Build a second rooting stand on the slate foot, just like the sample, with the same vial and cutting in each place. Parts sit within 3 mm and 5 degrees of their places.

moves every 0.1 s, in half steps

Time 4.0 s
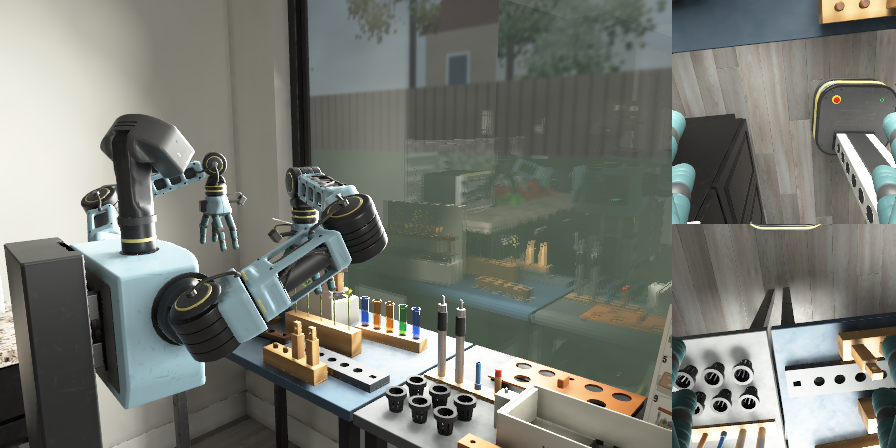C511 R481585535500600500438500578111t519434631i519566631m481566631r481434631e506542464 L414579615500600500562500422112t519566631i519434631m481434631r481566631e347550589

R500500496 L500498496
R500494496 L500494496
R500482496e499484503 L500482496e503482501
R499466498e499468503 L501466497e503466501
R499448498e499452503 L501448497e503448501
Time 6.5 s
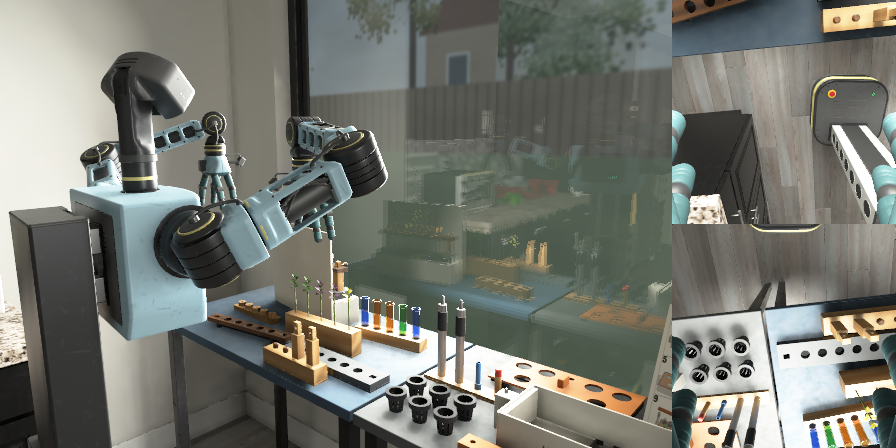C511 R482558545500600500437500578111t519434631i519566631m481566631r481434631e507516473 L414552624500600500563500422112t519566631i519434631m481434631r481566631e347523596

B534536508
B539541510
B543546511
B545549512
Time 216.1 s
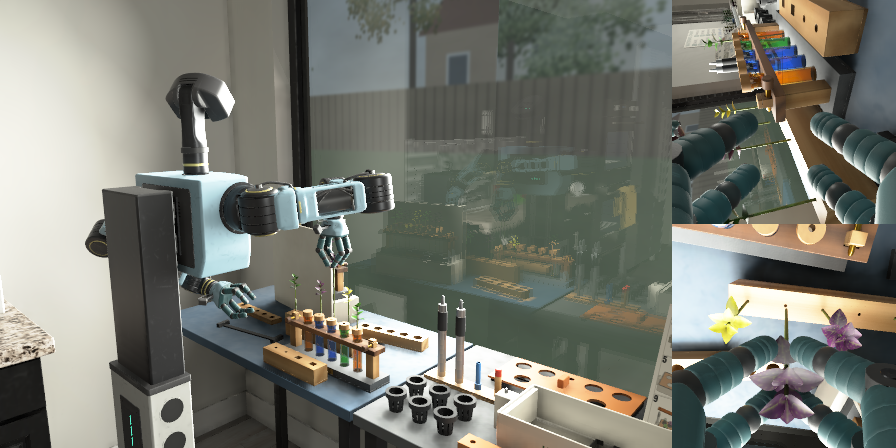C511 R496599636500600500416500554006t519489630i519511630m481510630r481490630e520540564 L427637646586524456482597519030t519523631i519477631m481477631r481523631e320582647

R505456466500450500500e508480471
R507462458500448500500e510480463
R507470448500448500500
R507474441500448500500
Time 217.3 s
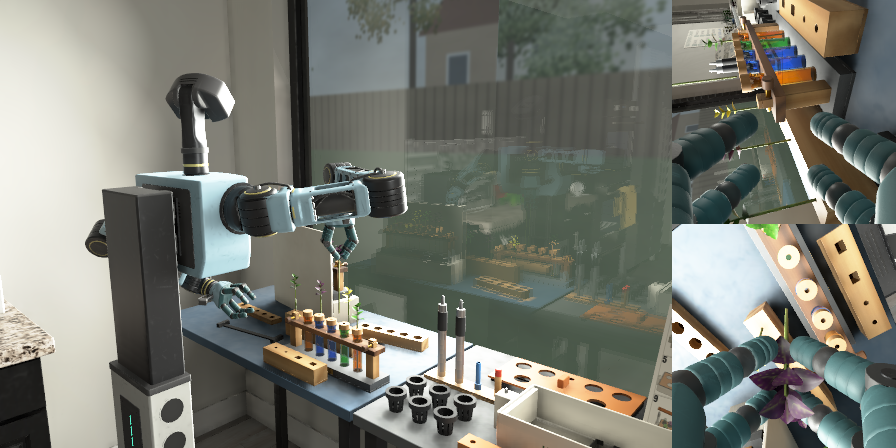C511 R500587610500600501404500472006t519489630i519511630m481510630r481490630e525537538 L427637646586524456482597519030t519523631i519477631m481477631r481523631e320582647

R509482433497448499500
R508482434499448498500
R509482435500448500500
R508484438498448501500
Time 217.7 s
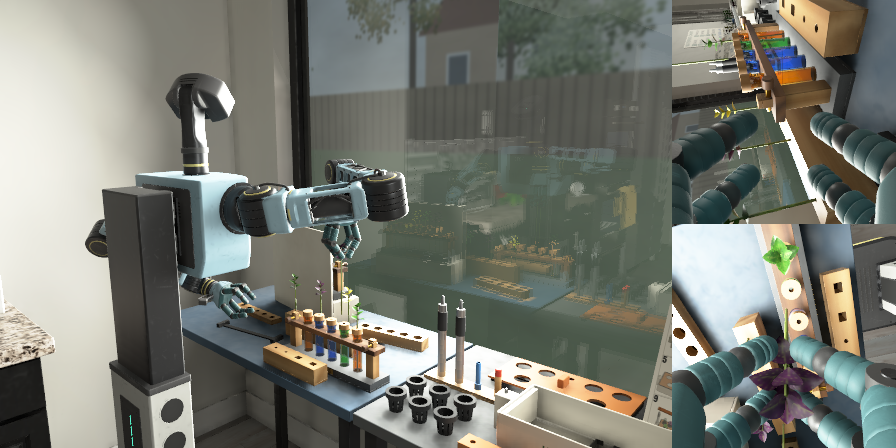C511 R501585599500600501416501445006t519489630i519511630m481510630r481490630e524537528 L427637646586524456482597519030t519523631i519477631m481477631r481523631e320582647

R507494451498454501500
R505504466498462501500
R502508480500476500500
hold
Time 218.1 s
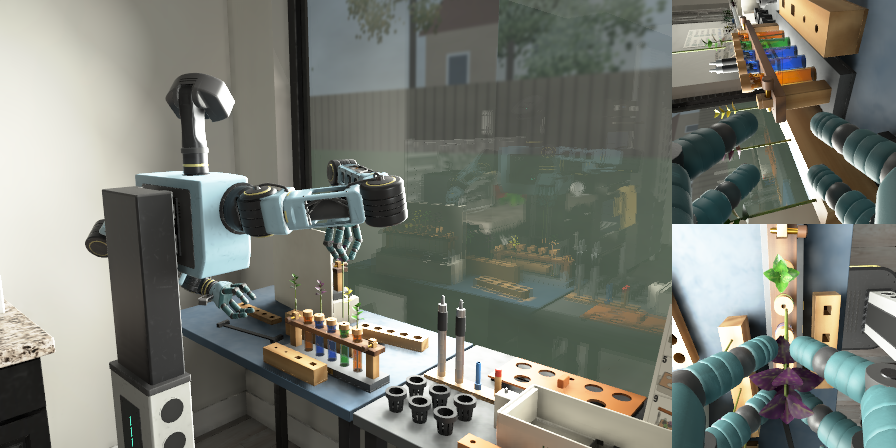C511 R502585594500600500429500430006t519489630i519511630m481510630r481490630e523539521 L427637646586525456482597519030t519523631i519477631m481477631r481523631e320582647

R500502496
hold
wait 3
R501510502
R502518503
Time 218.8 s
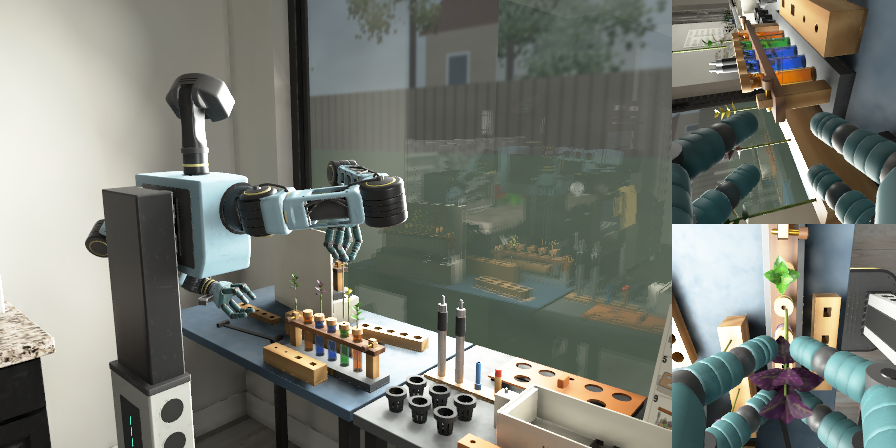C511 R502585594500600500429500429006t519489630i519511630m481510630r481490630e523539520 L427637646586525456482597519030t519523631i519477631m481477631r481523631e320582647

R502526503
R499528503
R498524501
R496520500
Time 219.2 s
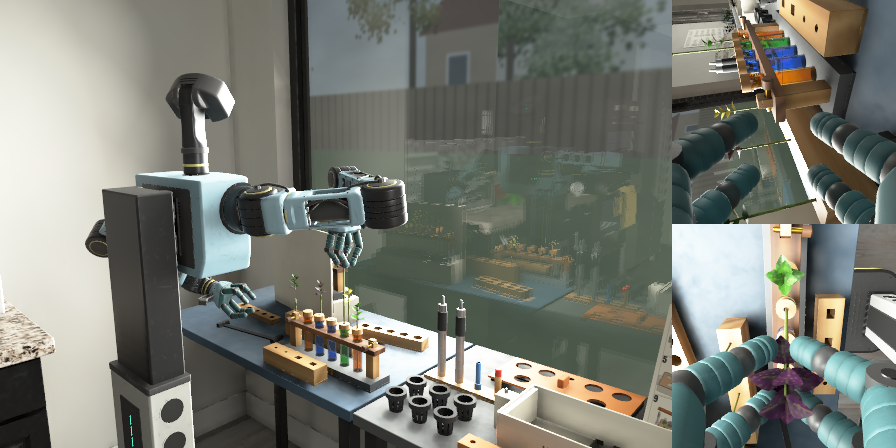C511 R503590595500600500429500429006t519489630i519511630m481510630r481490630e523541521 L427637646586525456482597519030t519523631i519477631m481477631r481523631e320582647

hold
hold
R499502498
hold
hold
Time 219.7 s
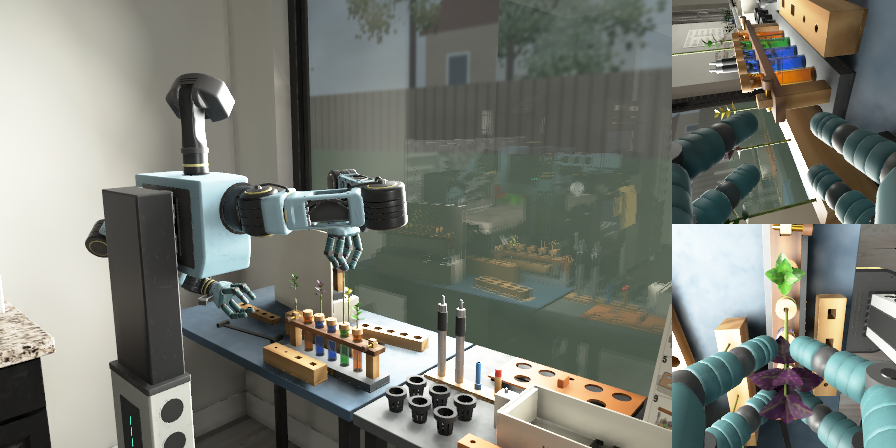C511 R503591595500600500429500429006t519489630i519511630m481510630r481490630e523541521 L427637646586525456482597519030t519523631i519477631m481477631r481523631e320582647

R492530495500500496500
R489562493501500490500t499506497r501511496
R489594493e502524503
R492608495e502528503
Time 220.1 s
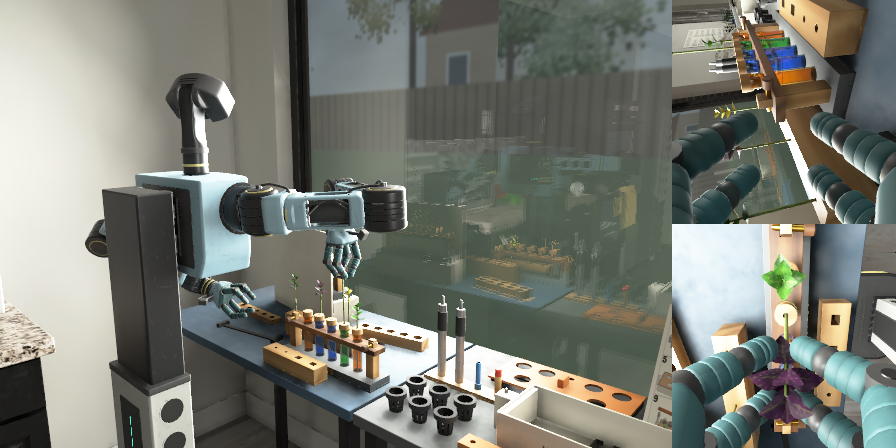C511 R502599594503600500429502429006t519489630i519511630m481510630r481490631e523543522 L427637646586525456482597519030t519523631i519477631m481477631r481523631e320582647

R498616497e500532507
R501616497e502536506
R501600497e501534509
R501576497t500505498i500493497m500491496r500508496e501522509
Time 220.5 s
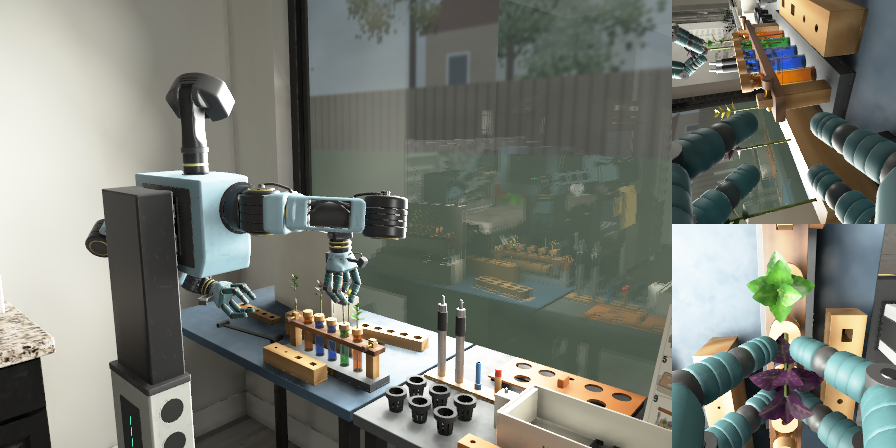C511 R502617594504600500429503429006t519489630i519511630m481510630r481490631e524549523 L427637646586525456482597519030t519523631i519477631m481477631r481523631e320581647

R500546496t500502499i500498499m500497499r500503499e499516503
Rt500499500i500501500m500501500r500499500e500506500
R499508498t500497500i500503500m500503500r500497500
Rt500496500i500504500m500504500r500496500
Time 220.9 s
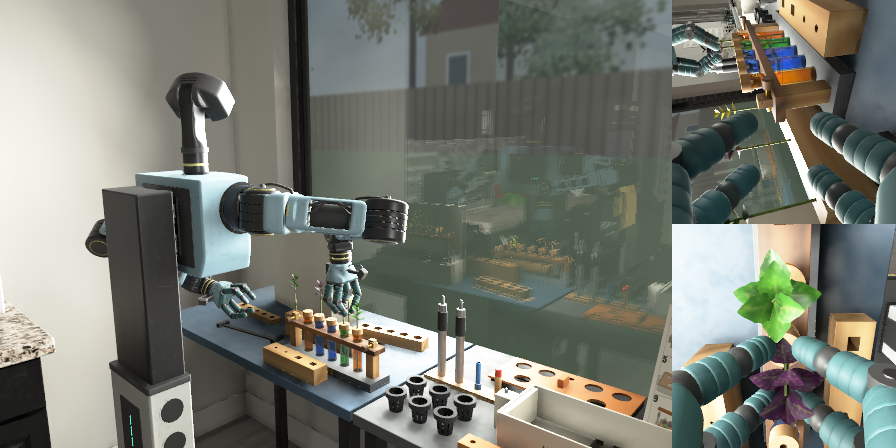C511 R502623594504600500429503429009t519487630i519513630m481512631r481488631e524550523 L427637646586525456482597519030t519523631i519477631m481477631r481523631e320582647

hold
hold
hold
R498496497t499496501i500504500m500506500r500494500
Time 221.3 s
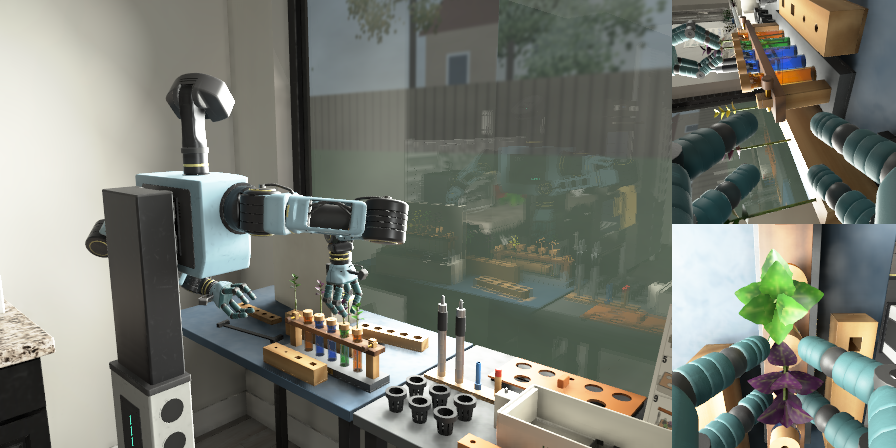C511 R502623594504600500429503429015t519484630i519516630m481515631r481485631e524550524 L427637646586525456482597519030t519523631i519477631m481477631r481523631e320582647

R498480497t499495501i500505500r500493500
R496464498i500504501m500505500
R497450499t500497500
R497444499500502500500i500502500
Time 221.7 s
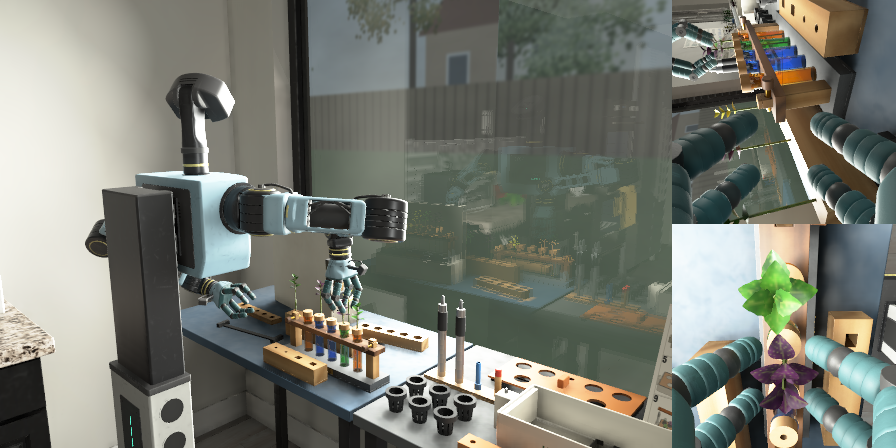C511 R502620594504600501429503429024t518480631i519520631m481520631r481479631e524549523 L427637646586525456482597519030t519523631i519477631m481477631r481523631e320582647

R500446500500514500500t500499500i500501500m500501500
R499452503500528500500
R500460507501540502500
R500464512501548502500
